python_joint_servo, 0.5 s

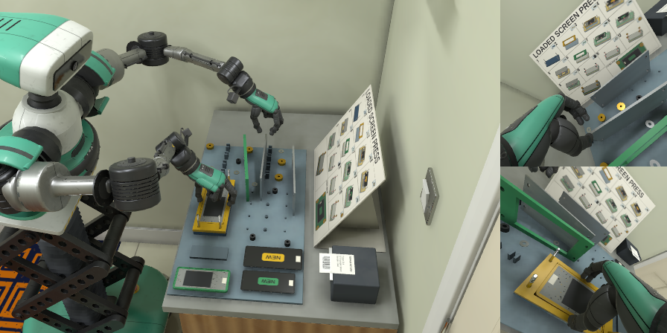R joints 111 9 -115 111 56 -76 111, 451 61 47, 0 -4 -100, 100 -2 0, 72, tips 15 3 124, 24 89 125, 6 90 126, -10 42 56, -22 42 51. L joints 78 67 -66 107 60 -68 42, 580 288 136, -1 0 -100, -100 0 1, 22, tips 15 -29 124, 23 -66 125, 6 -66 125, -10 -41 66, -21 -40 59. Torso joints 219. Base. Camera 680 -966 1080, -9 75 -66, 99 10 -2
right.servo_j([1.942, 0.165, -2.010, 1.931, 0.974, -1.335, 1.941])
right.gripper.move(0.072)
right.move_thumb(0.015, 0.003, 0.124)
right.move_index(0.024, 0.089, 0.125)
right.move_middle(0.006, 0.090, 0.126)
right.move_ring(-0.010, 0.042, 0.056)
right.move_little(-0.022, 0.042, 0.051)
left.servo_j([1.362, 1.173, -1.144, 1.876, 1.044, -1.192, 0.725])
left.gripper.move(0.022)
left.move_thumb(0.015, -0.029, 0.124)
left.move_index(0.023, -0.066, 0.125)
left.move_middle(0.006, -0.066, 0.125)
left.move_ring(-0.010, -0.041, 0.066)
left.move_little(-0.021, -0.040, 0.059)
torso.move(0.219)
base.move(0.000, 0.000, 0.000)

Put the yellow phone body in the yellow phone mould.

right.servo_j([1.953, 0.172, -1.997, 1.938, 0.989, -1.342, 1.931])
right.gripper.move(0.081)
right.move_thumb(0.015, -0.001, 0.124)
right.move_index(0.024, 0.095, 0.125)
right.move_middle(0.007, 0.095, 0.126)
right.move_ring(-0.010, 0.040, 0.064)
right.move_little(-0.021, 0.040, 0.057)
left.gripper.move(0.023)
left.move_ring(-0.010, -0.041, 0.065)
left.move_little(-0.022, -0.040, 0.059)
